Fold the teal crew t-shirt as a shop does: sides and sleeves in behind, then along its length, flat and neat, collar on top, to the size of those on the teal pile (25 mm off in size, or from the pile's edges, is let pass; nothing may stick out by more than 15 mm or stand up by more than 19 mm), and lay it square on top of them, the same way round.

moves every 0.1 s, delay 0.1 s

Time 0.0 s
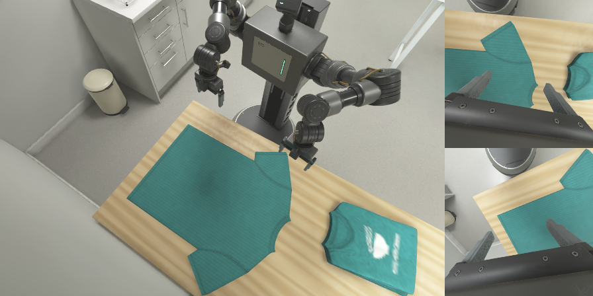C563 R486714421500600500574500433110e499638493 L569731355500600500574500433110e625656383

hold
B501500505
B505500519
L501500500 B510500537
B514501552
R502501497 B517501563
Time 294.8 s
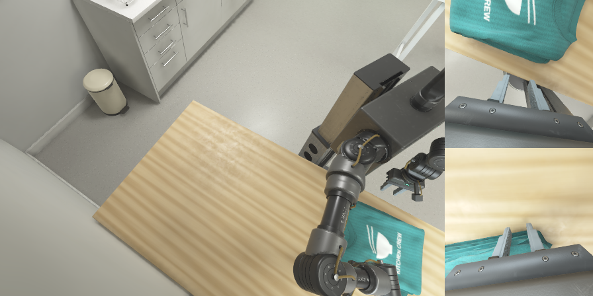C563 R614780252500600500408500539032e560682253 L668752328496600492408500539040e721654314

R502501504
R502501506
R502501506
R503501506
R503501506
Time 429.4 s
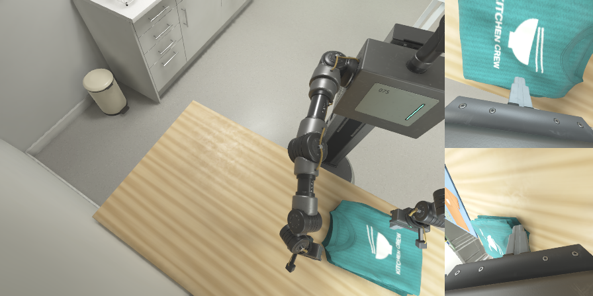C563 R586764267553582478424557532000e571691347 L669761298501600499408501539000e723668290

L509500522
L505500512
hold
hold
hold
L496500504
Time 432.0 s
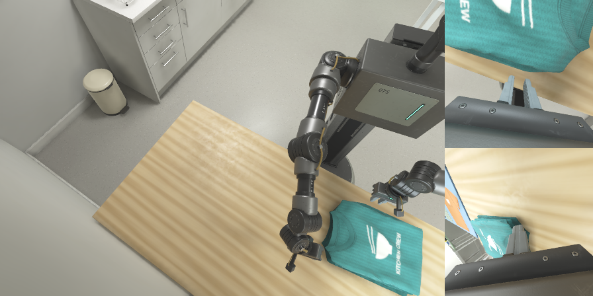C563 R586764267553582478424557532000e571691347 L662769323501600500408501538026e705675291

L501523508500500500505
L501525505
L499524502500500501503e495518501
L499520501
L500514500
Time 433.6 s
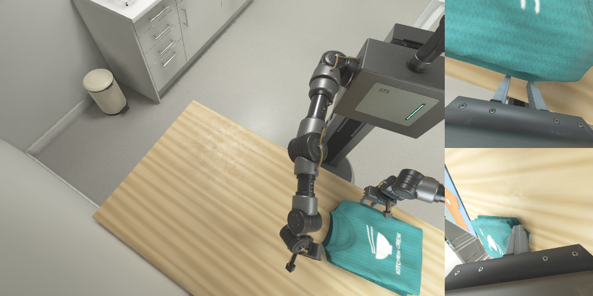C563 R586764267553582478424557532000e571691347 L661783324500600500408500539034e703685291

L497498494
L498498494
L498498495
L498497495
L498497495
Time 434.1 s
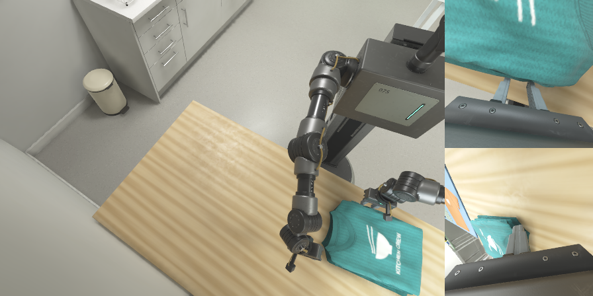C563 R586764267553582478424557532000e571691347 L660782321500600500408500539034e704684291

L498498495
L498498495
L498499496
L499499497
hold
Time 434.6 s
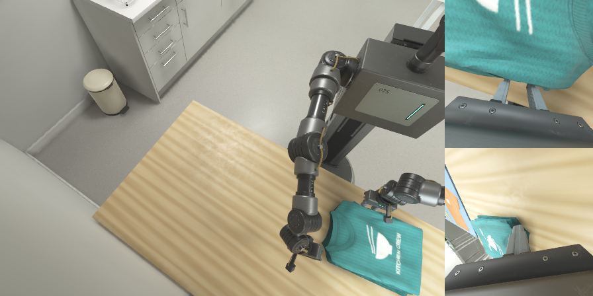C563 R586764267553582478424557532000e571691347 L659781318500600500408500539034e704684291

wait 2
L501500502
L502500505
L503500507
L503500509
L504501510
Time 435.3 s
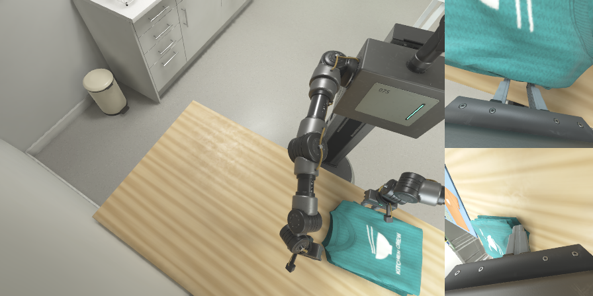C563 R586764267553582478424557532000e571691347 L659781320500600500408500539034e704684291

L504502511
L504502510
L503501508
L502501505
hold
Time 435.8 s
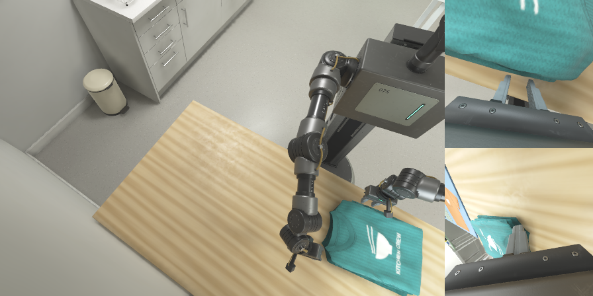C563 R586764267553582478424557532000e571691347 L661782324500600500408500539034e703685291

hold
hold
L500499500500501500516
L498500501
L496500501500500500530
L495501502
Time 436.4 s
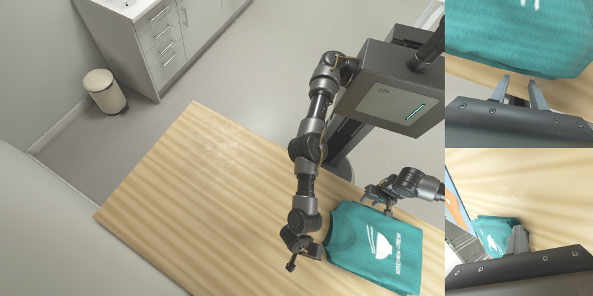C563 R586764267553582478424557532000e571691347 L661782325500600500408500539047e703685291

L494501502
L494501502500500500506
L494500500
L495500498
L496500496
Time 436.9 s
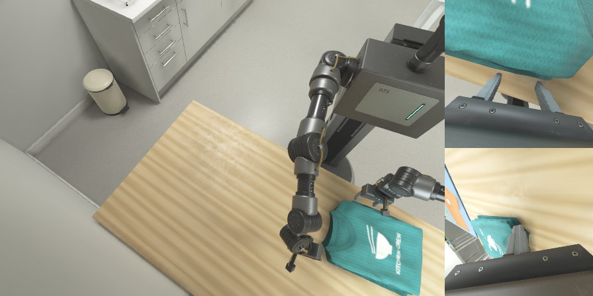C563 R586764267553582478424557532000e571691347 L658782325500600500408500539070e700686292

L497499496
L497499495
L497499494
L497499494
L498498494
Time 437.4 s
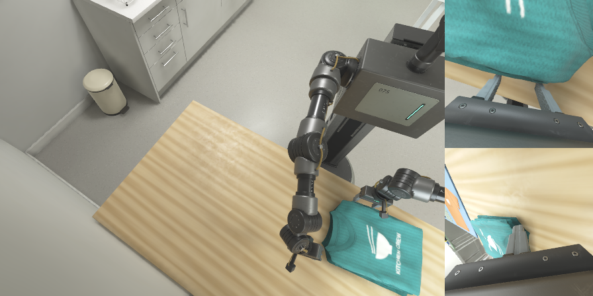C563 R586764267553582478424557532000e571691347 L657782323500600500408500539070e700685292

L498498494
L498498494
L497498494
L498499495
L498499494
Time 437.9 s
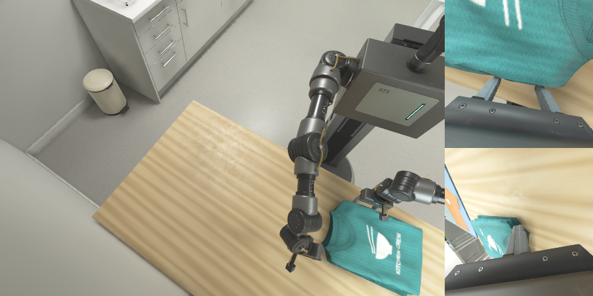C563 R586764267553582478424557532000e571691347 L655781320500600500408500539070e701684292

L498500494
L497500494
L498500495
L498500496
hold
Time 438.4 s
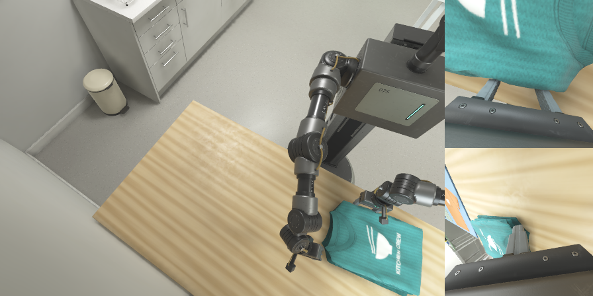C563 R586764267552582478424557532000e571691347 L654781318500600500408500539070e701684291

L499500499
hold
hold
L501500502
L502500504
L503500506
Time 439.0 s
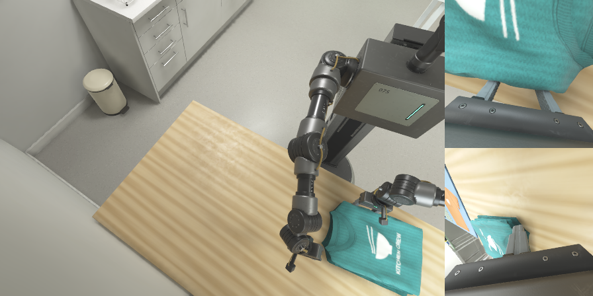C563 R586764267553582478424557532000e571691347 L654781318500600500408500539070e701684291

L503500506
L503500507
L503499508
L504499510e497497501
L504500511
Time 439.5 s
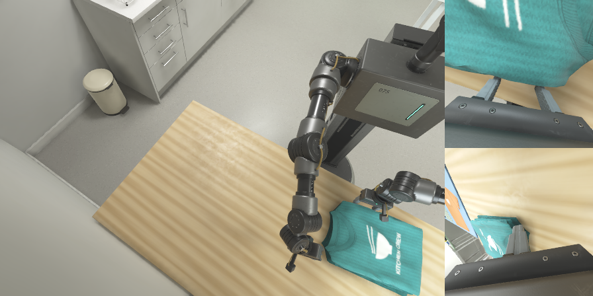C563 R586764267553582478424557532000e571691347 L656781321500600500408500539070e701685291

L505500511
L504499511
L504498509
L503498508
L502498505
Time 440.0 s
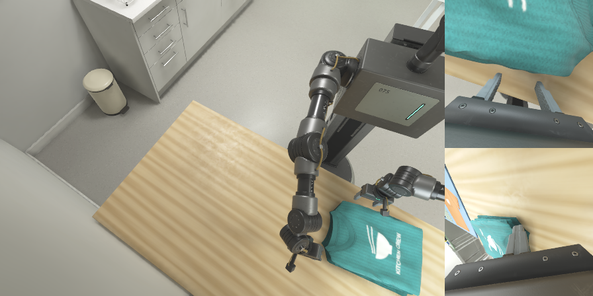C563 R586764267553582478424557532000e571691347 L658780326500600500408500539070e699684292

hold
hold
hold
L501495500500500500503
L502489500500500500510
L502480499
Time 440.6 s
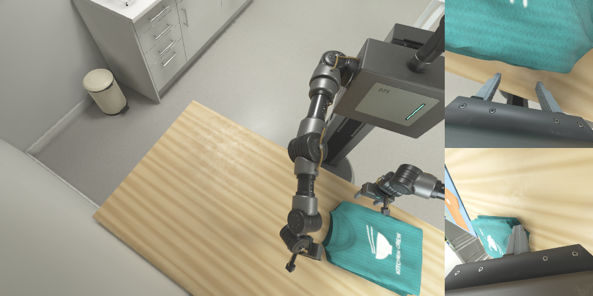C563 R586765267553582478424557532000e571691347 L658778326500600500408500539080e700682292

L502475497500500500507
L502474495
L503476492500500500508
L502478488
L502481484500500500507
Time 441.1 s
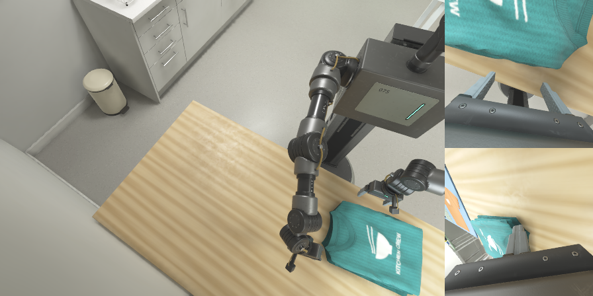C563 R586764267553582478424557532000e571691347 L659768324500600500408500539095e703675292

L501484481
L501487480500500500503
L500491482
L500495486
L500498492
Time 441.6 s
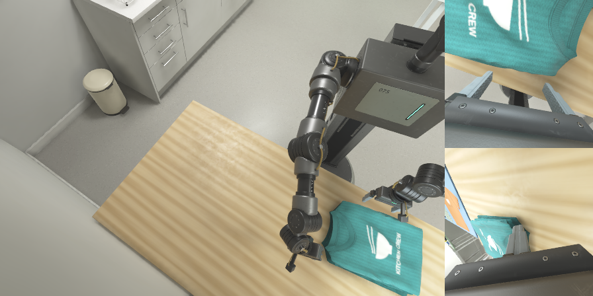C563 R586764267553582478424557532000e571691347 L660761315500600500408500539105e710669291

L500499497
hold
hold
L492500497e493496502
L483500494
L475499492
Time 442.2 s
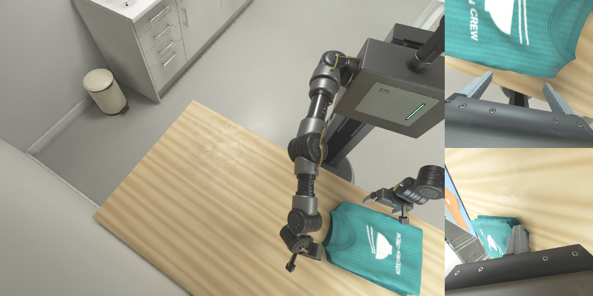C563 R586764267552582478424557532000e571691347 L658761313500600500408500539105e708667292

L472500492
L473500491
L477500492
L486500495
hold
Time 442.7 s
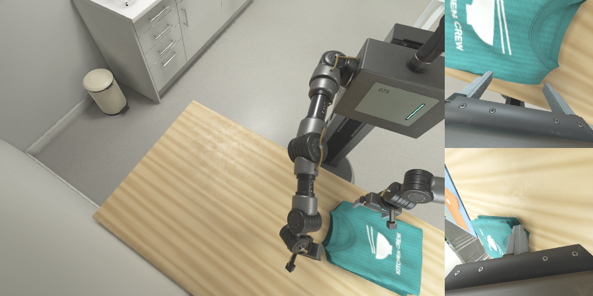C563 R586764267552582478424557532000e571691347 L646761309500600500408500539105e699668294

hold
hold
L504501504500500500495
L507502507
L512505511
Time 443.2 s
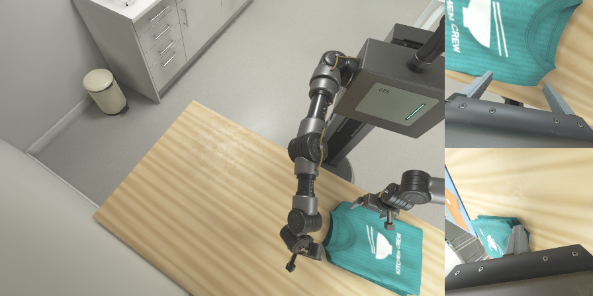C563 R586764267553582478424557532000e571691347 L646761309500600500408500539105e699668294

L514508513500500500495
L514511513
L512513511500500500495
L510515508
L508517506500500500495
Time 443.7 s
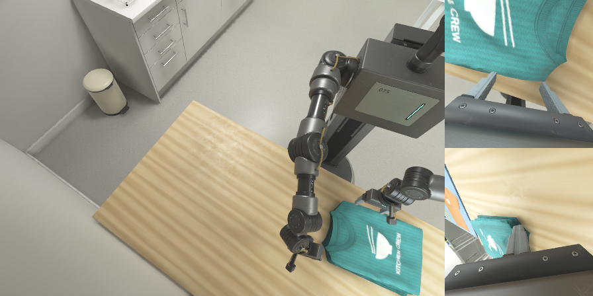C563 R586764267553582478424557532000e571691347 L651765315500600500408500539090e702671292

L506515504
L504512502500500500495
L502509501
L500509500500500500495
L499508499
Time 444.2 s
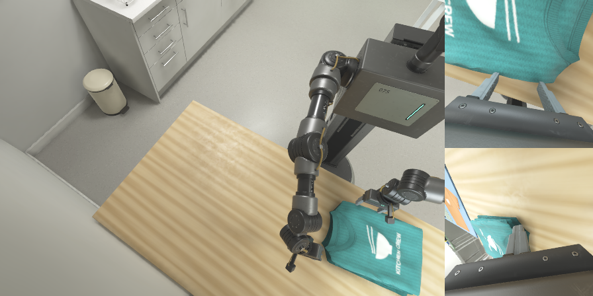C563 R586764267553582478424557532000e571691347 L654772317500600500408500539076e702677291

L499508498500500500495
L500507498
L500506499500500500495
L500505499
L499504499500500500495
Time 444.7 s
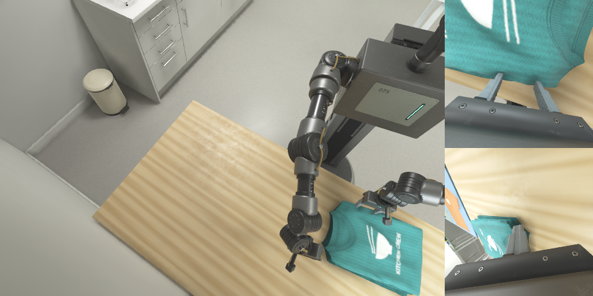C563 R586764267552582478424557532000e571691347 L654776316500600500408500539065e702680291

hold
L499501500500500500495
L500500500
L500500500500500500495
hold
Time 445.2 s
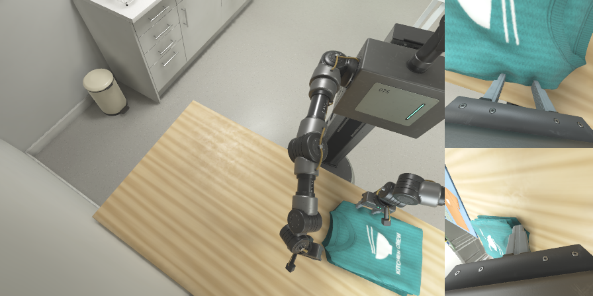C563 R586764267553582478424557532000e571691347 L654777316500600500408500539051e702681291

hold
L500502500
L500504500
L500505500
L500505500
L500505499
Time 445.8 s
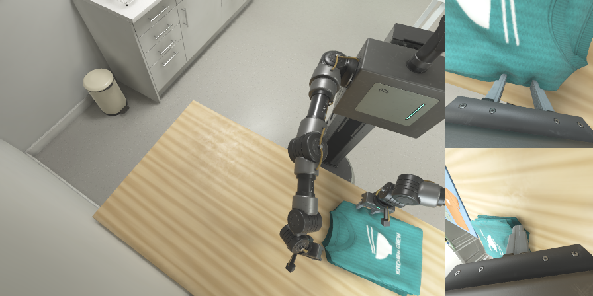C563 R586764267553582478424557532000e571691347 L654778315500600500408500539051e702682291

L500504499
L500503500
L500503500
hold
hold
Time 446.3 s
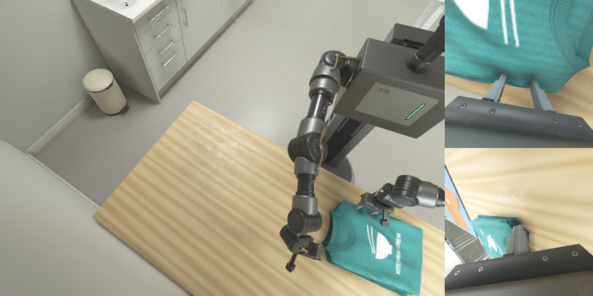C563 R586764267552582478424557532000e571691347 L654780315500600500408500539051e702683291

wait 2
L500499500
L500495500
L500491500
L500488501e501487500
L500484502
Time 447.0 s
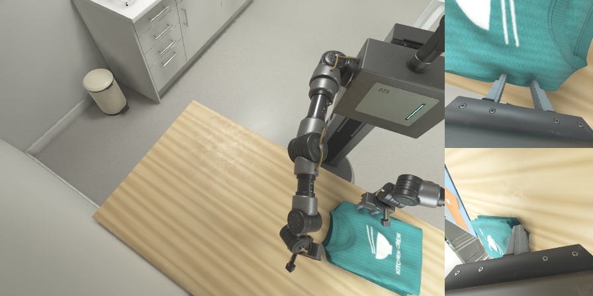C563 R586765267553582478424557532000e571691347 L654777315500600500408500539051e702680291

L500481503500500500515
L498480503
L497481504500500500530
L496484504
L495487505
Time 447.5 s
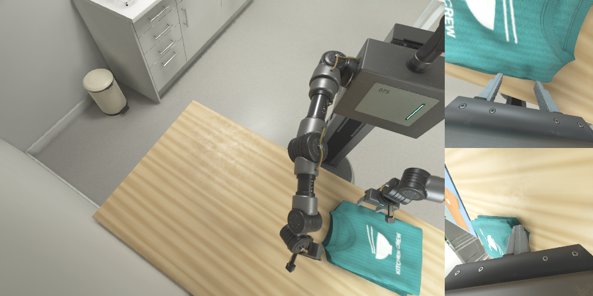C563 R586764267553582478424557532000e571691347 L653769317500600500408500539073e702674292

L496493503
L498497502
hold
hold
hold
L507500498
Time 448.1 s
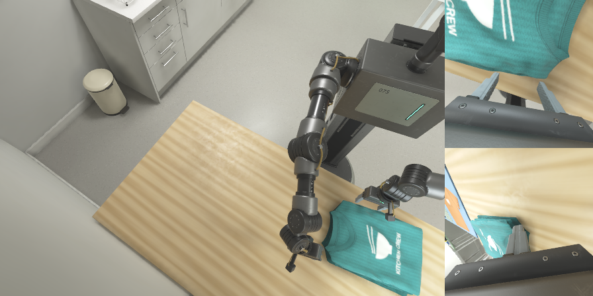C563 R586764267553582478424557532000e571691347 L652766318500600500408500539081e701672293

L514501495
L521501492
L523502491
L523502492
L519501493
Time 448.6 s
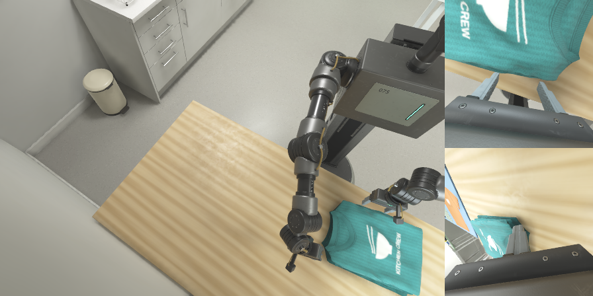C563 R586764267552582478424557532000e571691347 L660767314500600500408500539081e710672290

L511500496
hold
hold
hold
L491502499500500500495
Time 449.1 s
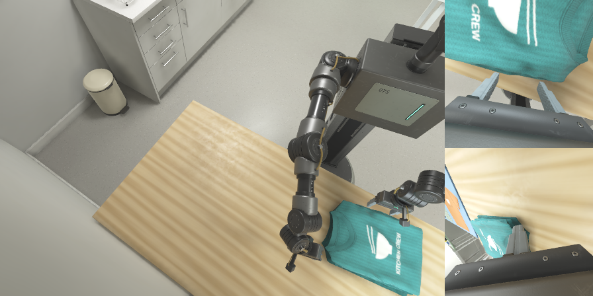C563 R586764267553582478424557532000e571691347 L663767313500600500408500539081e713673290

L483504498
L476508498
L476511498e477506504
L481512498500500500495
L488512499
